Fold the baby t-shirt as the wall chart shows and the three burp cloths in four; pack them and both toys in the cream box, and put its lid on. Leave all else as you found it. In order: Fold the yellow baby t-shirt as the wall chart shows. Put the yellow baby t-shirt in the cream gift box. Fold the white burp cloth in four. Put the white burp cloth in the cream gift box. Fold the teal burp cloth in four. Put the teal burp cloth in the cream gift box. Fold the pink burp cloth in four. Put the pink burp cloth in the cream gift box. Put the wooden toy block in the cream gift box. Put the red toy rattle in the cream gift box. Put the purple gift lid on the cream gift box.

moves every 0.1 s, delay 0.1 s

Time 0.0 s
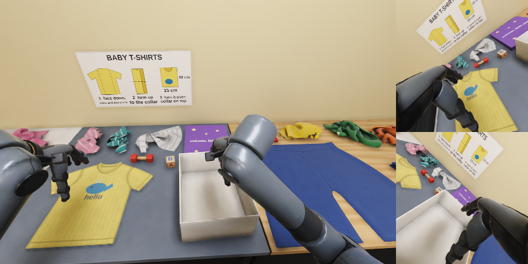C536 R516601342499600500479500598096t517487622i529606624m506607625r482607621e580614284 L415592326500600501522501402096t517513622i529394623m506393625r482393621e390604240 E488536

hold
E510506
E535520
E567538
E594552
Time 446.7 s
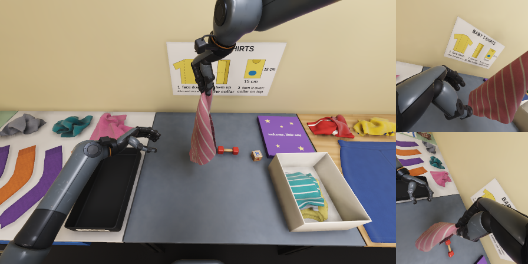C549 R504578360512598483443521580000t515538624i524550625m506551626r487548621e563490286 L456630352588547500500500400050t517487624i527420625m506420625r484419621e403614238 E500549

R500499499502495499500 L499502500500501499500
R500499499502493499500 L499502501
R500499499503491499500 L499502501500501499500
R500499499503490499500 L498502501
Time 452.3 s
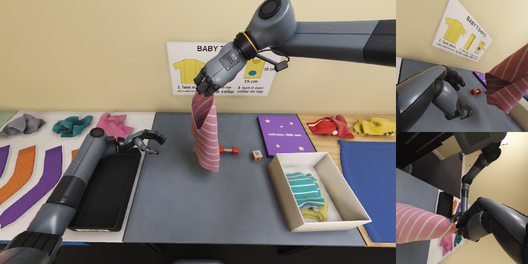C549 R505573352460582541433505426000t513540623i524549624m506553627r487548621e599523292 L456645360590538477475500403050t517487624i527420625m506420625r484419621e410613260 E500549

hold
hold
hold
hold
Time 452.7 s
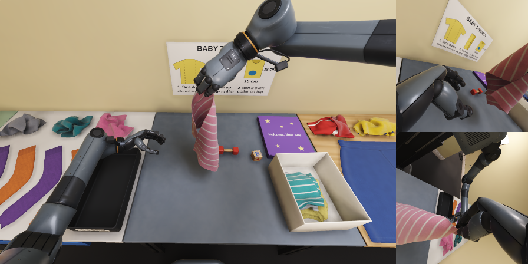C549 R505573352460582541433505426000t513540623i524549624m506553627r487548621e599523292 L456645360590538477475500403050t517487624i527420625m506420625r484419621e410613260 E500549

hold
hold
hold
hold
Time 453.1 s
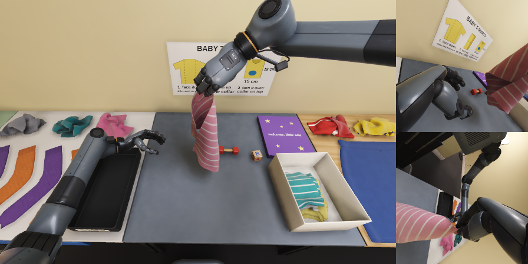C549 R505573352460582541433505426000t513540623i524549624m506553627r487548621e599523292 L456645360590538477475500403050t517487624i527420625m506420625r484419621e410613260 E500549

hold
hold
L503499500500501499500
L506499500500502499500t500499500i500501500r500501500
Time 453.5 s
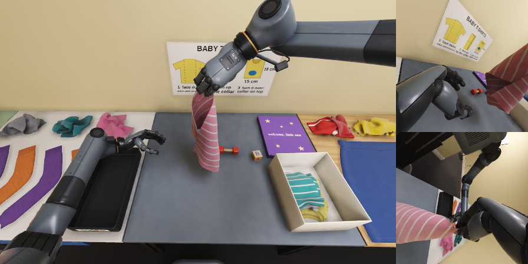C549 R505573352460582541433505426000t513540623i524549624m506553627r487548621e599523292 L456645360590537477475500403050t517487624i527420625m506420625r484419621e410613260 E500549

L510498499499504499500
L514497499499505498500r500501500
L518497499499505498500m500501500
L519497499499506498500r500501500
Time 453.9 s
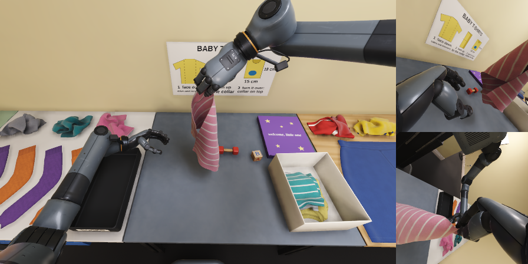C549 R505573352460582541433505426000t513540623i524549624m506553627r487548621e599523292 L461644360589535471469500405049t517486624i526421625m506420625r484420621e411613262 E500549

L519496499499506498500t500495500i500503500m500501500
L520496500499506498500t500498500i500501500m500502500r500501500
L520497499499506498500t500495500i500503500r500501500
L519496499499506497500t500500499i500501500m500501500r500502500
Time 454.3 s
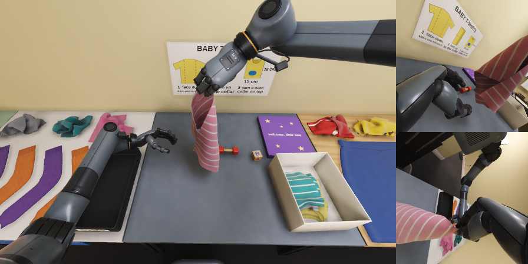C549 R505573352460582541433505426000t513540623i524549624m506553627r487548621e599523292 L471642359587531461459500409044t517483624i526423625m506422625r485421621e415613268 E500549

L520496499499506497500t500501500m500501500r500501500
L520497499499507498500t500501500r500501500
L520497499499506498500
L519496499499506498500m500501500r500501500
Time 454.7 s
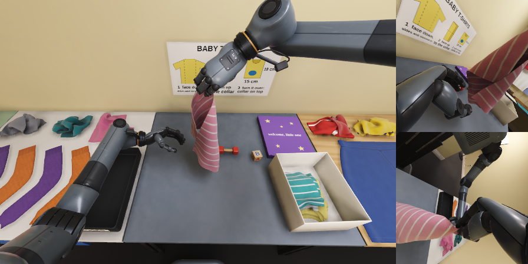C549 R505573352460582541433505426000t513540623i524549624m506553627r487548621e599523292 L478641359584528454452500412043t517483624i526424625m506423625r485423621e419612272 E500549

L517497499499506498500
L516497499499505498500
L512498500499503499500
L507498500499502499500
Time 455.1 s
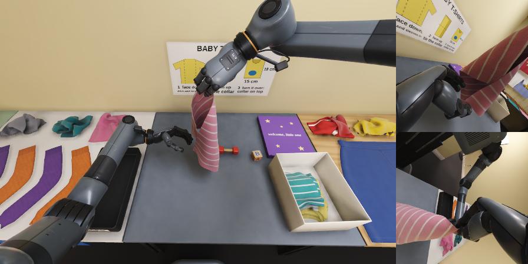C549 R505573352460582541433505426000t513540623i524549624m506553627r487548621e599523292 L486640358581524447445500417043t517483624i526424625m506424625r485423621e423611277 E500549

L504499499
hold
L500500500
hold
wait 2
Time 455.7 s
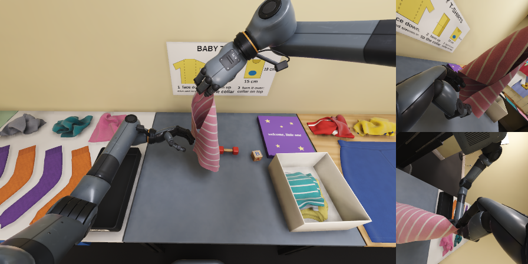C549 R505573352460582541433505426000t513540623i524549624m506553627r487548621e599523292 L487639358581524446444500417043t517483624i526424625m506424625r485423621e424611278 E500549

L503502497t500498500i500502500m500501500r500502500
L507503494t500492499i500505499m500502499r500503500
L510503493t500498500i500502500m500501500
L510502493t501491498i500505499m500503499r500503500
L510503493t500501500i500501500m500501500
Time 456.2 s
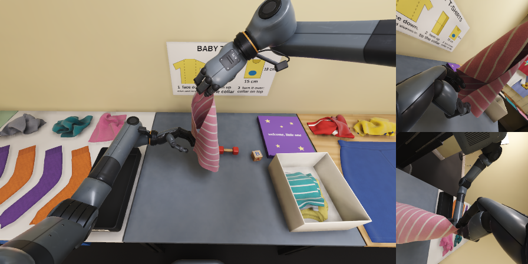C549 R505573352460582541433505426000t513540623i524549624m506553627r487548621e599523292 L489640356581524446444500417036t517478623i526427624m506425624r485426621e425612276 E500549

L509504493t500497500i500502500m500501500r500502500
L509504494t500490498i500506499m500503500
L509503494t500502500i500499500m500500501
Lt500494499i500504499m500503500
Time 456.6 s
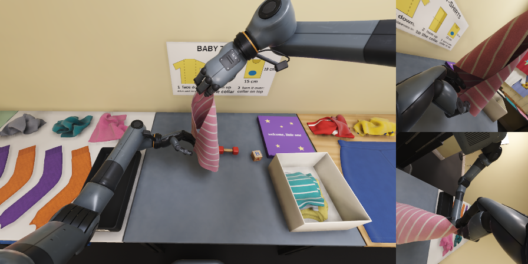C549 R505573352460582541433505426000t513540623i524549624m506553627r487548621e599523292 L493642354581524446444500417028t517473623i526431624m506427624r485428621e426614274 E500549

Lt500506502i500497501m500501501
L500500500m500501500
Lt500500501i500502501m500504500r500506500
Lt500495500i500505500m500506500
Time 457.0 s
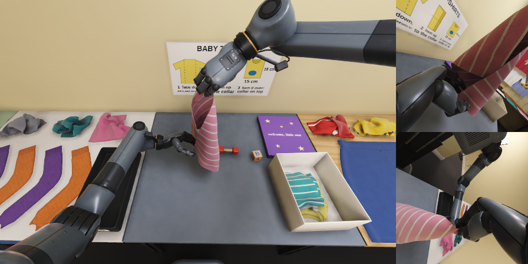C549 R505573352460582541433505426000t513540623i524549624m506553627r487548621e599523292 L495643353581524446444500417029t517475624i526430625m506429625r485428621e426614273 E500549

Li499506500r501506500
Lt500496500i499506500m500505500r501506500
Lt500496500i499505500m500506500r501506500
Lt500496500i499506500m500506500r501506500
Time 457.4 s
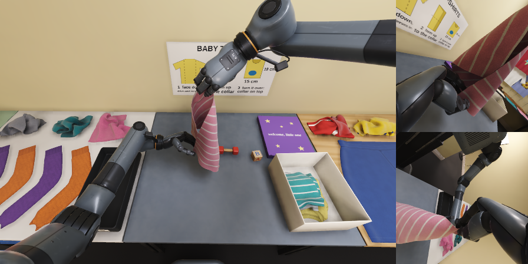C549 R505573352460582541433505426000t513540623i524549624m506553627r487548621e599523292 L495643353581524446444500417017t517470624i525437625m506436625r486437621e426614273 E500549

Lt500496500i499506500m500506500r501506500
Lt500496500i499506500m500506500r501506500
Lt500496500i499506500m500506500r501506500
Lt500495500i500505500m500506500r500505499
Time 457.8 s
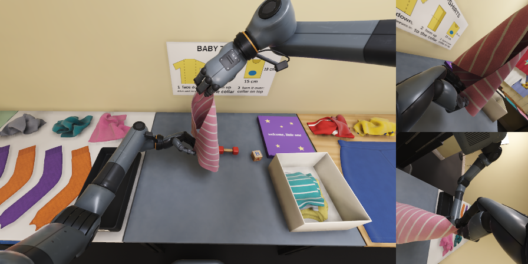C549 R505573352460582541433505426000t513540623i524549624m506553627r487548621e599523292 L495643353581524446444500417006t517466624i524443625m506443625r487444621e426614273 E500549

Lt500495500i499506499m500506500r500506499
Lt500495500i499506499m500506500r500505500
Lt500494499
Lt500491497i499506498m500504498
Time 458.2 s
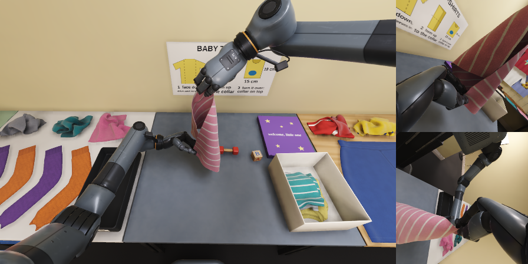C549 R505573352460582541433505426000t513540623i524549624m506553627r487548621e599523292 L495643353581524446444500417000t517463625i524447626m506449626r487451621e426614273 E500549

Lt502477492i499513495m500508496
Lt504466484i498520491m500511493
Lt505462481i498522489m500512493
hold
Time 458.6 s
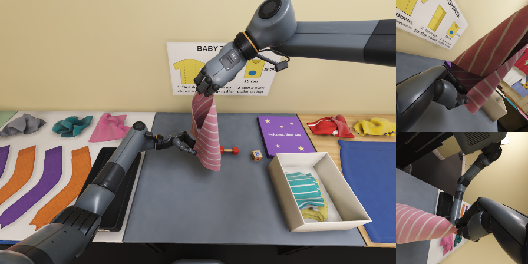C549 R505573352460582541433505426000t513540623i524549624m506553627r487548621e599523292 L495643353581524446444500417000t517463625i524448625m506451625r487452621e426614273 E500549

Lt505464482
hold
hold
Lt506467483
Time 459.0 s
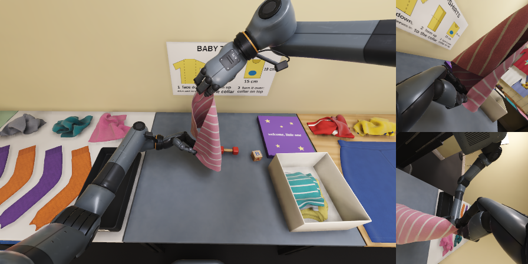C549 R505573352460582541433505426000t513540623i524549624m506553627r487548621e599523292 L495643353581524446444500417000t515459624i524449625m506452625r487452621e426614273 E500549

hold
hold
hold
hold
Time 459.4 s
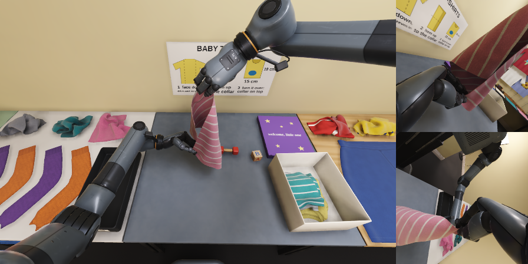C549 R505573352460582541433505426000t513540623i524549624m506553627r487548621e599523292 L495642353581524446444500417000t514459623i524450625m506451625r487452621e426614273 E500549

hold
hold
hold
hold
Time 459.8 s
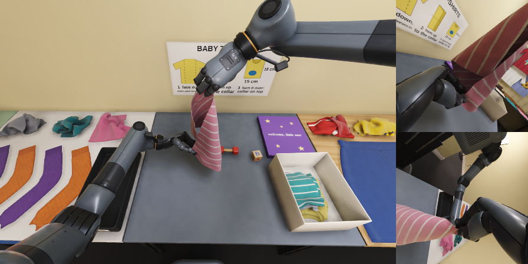C549 R505573352460582541433505426000t513540623i524549624m506553627r487548621e599523292 L495643353581524446444500417000t514459623i524451624m506451625r487452621e426614273 E500549

hold
hold
hold
hold
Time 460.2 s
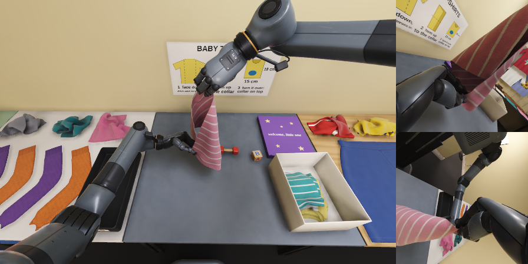C549 R505573352460582541433505426000t513540623i524549624m506553627r487548621e599523292 L495643353581524446444500417000t514459623i524451624m506451625r487452621e426614273 E500549

hold
hold
hold
hold
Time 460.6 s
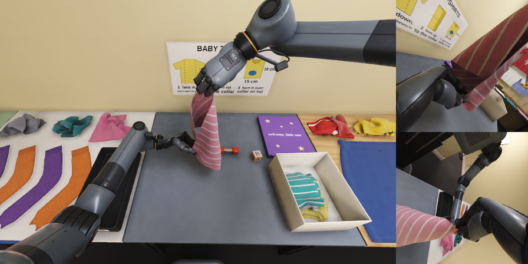C549 R505573352460582541433505426000t513540623i524549624m506553627r487548621e599523292 L495643353581524446444500417000t514459623i524451624m506451625r487452621e426614273 E500549

hold
hold
hold
hold
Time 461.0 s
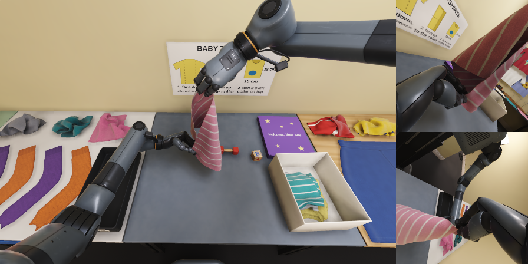C549 R505573352460582541433505426000t513540623i524549624m506553627r487548621e599523292 L495643353581524446444500417000t514459623i524451624m506451625r487452621e426614273 E500549

hold
hold
hold
hold
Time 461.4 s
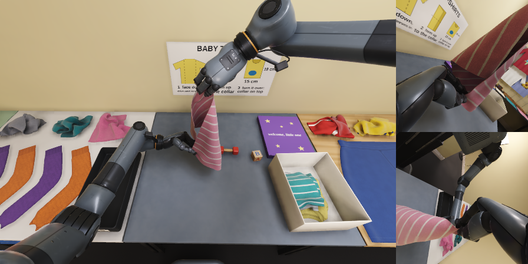C549 R505573352460582541433505426000t513540623i524549624m506553627r487548621e599523292 L495643353581524446444500417000t514459623i524451624m506451625r487452621e426614273 E500549

hold
hold
hold
Re503509501
R500500499e505520504
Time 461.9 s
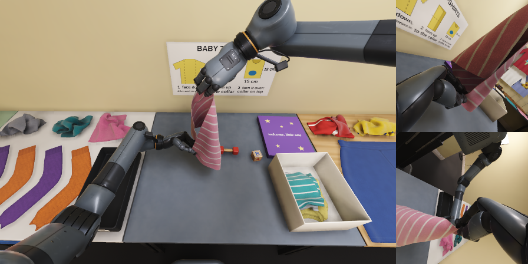C549 R505573352460582541433505426000t513540623i524549624m506553627r487548621e599523292 L495643353581524446444500417000t514459623i524451624m506451625r487452621e426614273 E500549

Re505524505
Re504525505
Re503527505
Re501528506
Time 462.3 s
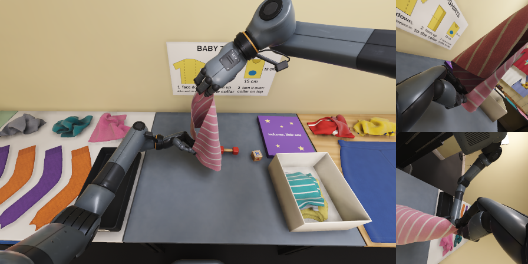C549 R505573352460582541433505426000t513540623i524549624m506553627r487548621e601535294 L495642353581524446444500417000t514459623i524451624m506451625r487452621e426614273 E500549

Re499528506
Re499530505
Re497531506
R500500500e494529506
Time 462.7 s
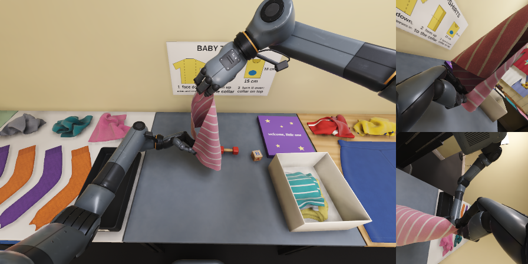C549 R505573352460582541433505426000t513540623i524548624m506553627r487548621e601545296 L495643353581524446444500417000t514459623i524451624m506451625r487452621e426614273 E500549

Re492531505
Re490531505
Re487532505
Re485532505
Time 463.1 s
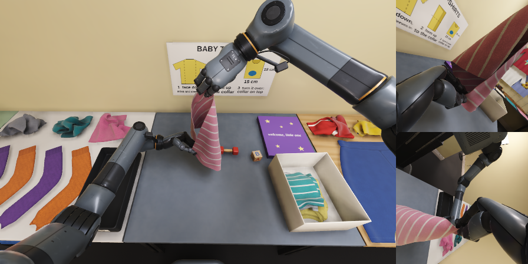C549 R505574352460582541433505426000t513540623i524548624m506553627r487548621e598559298 L495643353581524446444500417000t514459623i524451624m506451625r487452621e426614273 E500549

R500500500499501500500e488523503 L499499500501500500500
R500501500499503500500e495512500 L496499500501500501500
R501500499499505499500 L493498499501499502500
R501500498497507499500 L491498498502498503500
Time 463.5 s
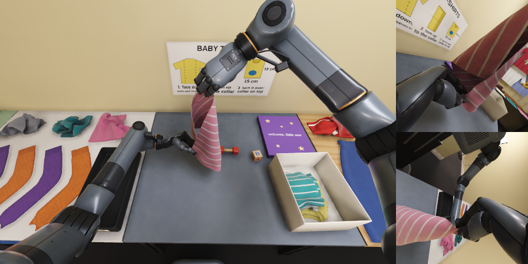C549 R505574352461582541432504427000t513540623i524548624m506553627r487548621e594568299 L494642353580524446444500417000t514459623i524451624m506451625r487452621e426614273 E500549

R501501498496509500500 L489498499503498503500
R501502499496511500500 L486498500503497503500
R502503500496513500500 L485497500503497504500
R502504499496513500500 L485496499503497504500
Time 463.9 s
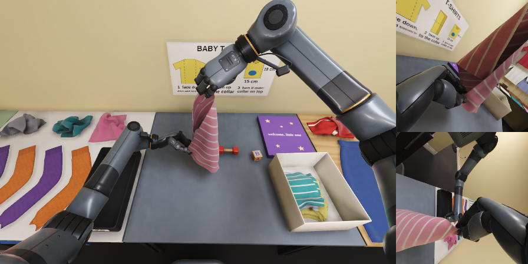C549 R505574352467585542423501436000t513540623i524549624m506553627r487548621e595568298 L489642353581530449447501415000t514459623i524451624m506451625r487452621e422615270 E500549

R502504498495512500500 L485496498503497504500
R502503498495512500500 L486496498503497504500
R502503498496513500500 L486496499503497504500e486498492
R502504498496513500500 L486495499503497504500
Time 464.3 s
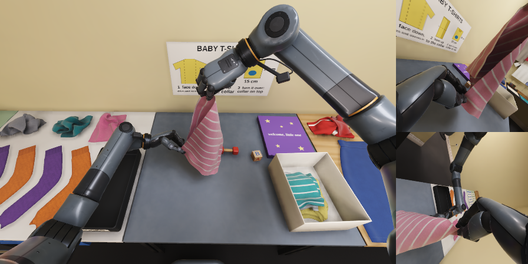C549 R507576352476588541411498455000t513540623i524548624m506553627r487548621e599568295 L482640352581538455451502413000t514459623i524451624m506451625r487452621e416615264 E500549

R502505498495512501500 L486495498503497504500
R502505498495512500500 L487495498503498504500
R503505498495512500500 L488495498503498504500
R502505498496512500500 L487495498503497504500
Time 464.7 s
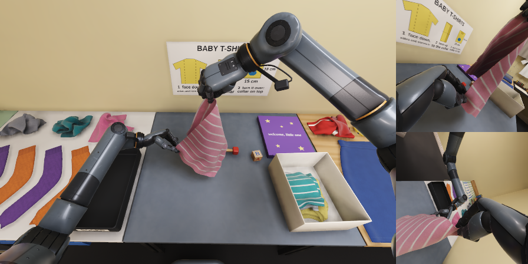C549 R508578351484591539404495472000t513540623i524549624m506553627r487548621e602567293 L476638352580545460454502411000t514459623i524451624m506451625r487452621e411614261 E500549

R502506498495513500500 L487495498503497504500
R502506498495513500500e504501496 L488494498503497504500
R503506498496512500500e503503496 L488494498503497504500
R502506497496512500500e502502497 L488495498503497504500
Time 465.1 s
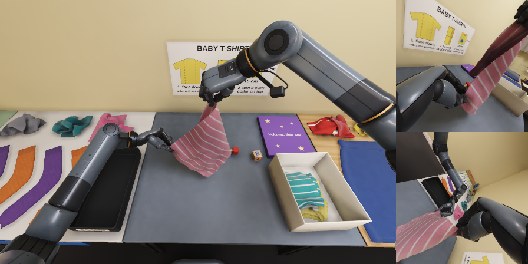C549 R509581350490593535401494489000t513540623i524549624m506553626r487548621e604566292 L471636351579551465458504409000t514459623i524451624m506451625r487452621e408613257 E500549

R502506498495513500500 L489494498503497504500
R502506498495513500500 L489494497503497504500
R503506498496512500500 L489494497503497505500
R503507497497512502500 L489493498503498506500
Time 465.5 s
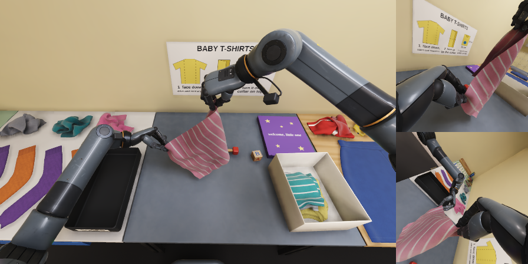C549 R510584349497595530401494508000t513540623i524549624m506552626r487548621e605567290 L466634350577557471462505408000t514459623i524451624m506451625r487452621e404612253 E500549

R503508496497512503500 L490493497503498507500
R503508497497513504500 L491493496504497508500
R503508497497513504500 L491493495504497508500
R503508496497512504500 L490492495503497507500
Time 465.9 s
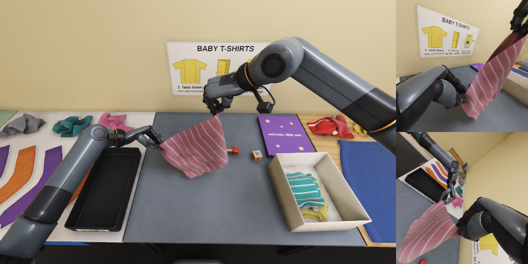C549 R511587348498597526404491527000t513540623i524549624m506552626r487548621e608567287 L462632349572566477465506407000t514459623i524451624m506451625r487452621e401610250 E500549

R503509495497512503500 L491491495503497507500
R503510495497512503500 L491491495504497508500
R501511494498512503500e498526492 L491491495504497508500
R502511494498512504500e480566489 L491491494503497507500
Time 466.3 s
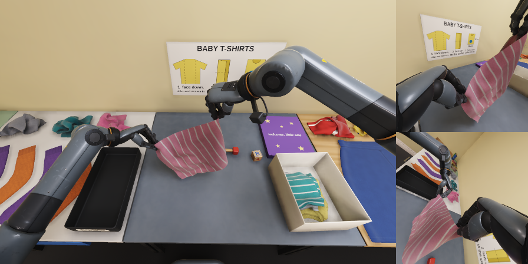C549 R513591346498598521411488545000t513540623i524549624m506552626r487548621e610567284 L458628347565575484468507405000t514459623i524451624m506451625r487452621e397608245 E500549

R504511495497513504500e465582485 L492490493503498507500
R505512496497513503500e459573481 L492490492504498508500
R504512495497513503500e459559479 L492490492504497508500
R504512493497513503500e460548478 L491490492503497507500
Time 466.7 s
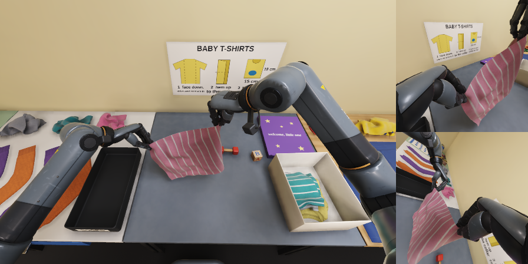C549 R514596343495598518422485561000t513540623i524548624m506552626r487548621e598596278 L453625345556582490471509405000t514459623i524451624m506451625r487452621e393606241 E500549

R503512493497513503500e463539477 L492489492503497507500
R503513493498513503500e464533476 L493489492503497508500
R503514493498512503500e465528474 L493490491504497508500
R504514493497512503500e466523473 L493490491504497508500
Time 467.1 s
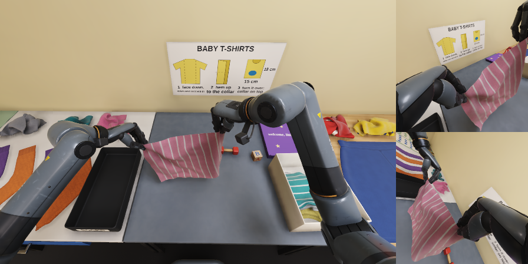C549 R516601341493599515436484575000t513541623i524548624m506552626r487548621e582614268 L450620342547588497475510404000t514459623i524451624m506451625r487452621e391604237 E500549

R503513492497513503500e467519473 L493488491503497507500
R503514492497513503500e469516472 L494488491503498507500
R503513493498512503500e471513473 L494489491503498507500
R503512494498510503500e474509475 L495491492503498507500
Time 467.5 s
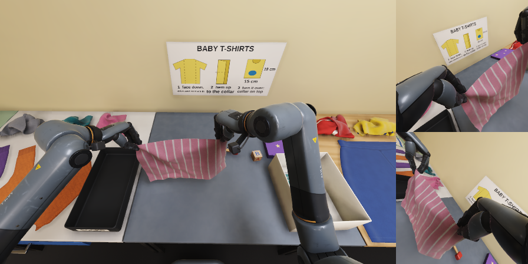C549 R517607337490599512453485587000t514541623i524548624m506552626r487548621e568622255 L446616338537593503477513403000t514459623i524451624m506451625r487452621e389601233 E500549

R503510495498508502500e479506480 L496492494503498506500
R502507496499506501500e484503485 L497494495502498504500
R501505497499504501500e491502491 L499497497
Re496501496 L499499499500500501500
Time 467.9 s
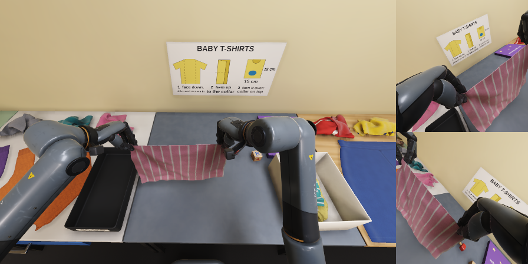C549 R518612335489599511464486592000t514541623i524549624m506552626r487548621e559625246 L444612335529595508479515403000t514459623i524451624m506451625r487452621e388600230 E500549

hold
hold
hold
hold
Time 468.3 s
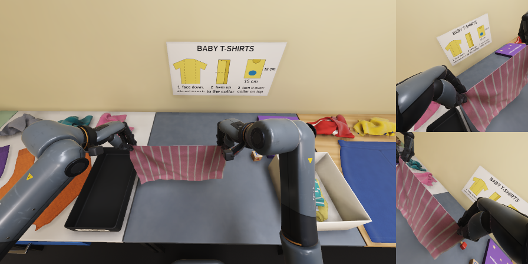C549 R518612335488599511466486593000t514541623i524549624m506552626r487548621e558625245 L444612335528596508479514403000t514459623i524451624m506451625r487452621e388600230 E500549

hold
hold
hold
hold
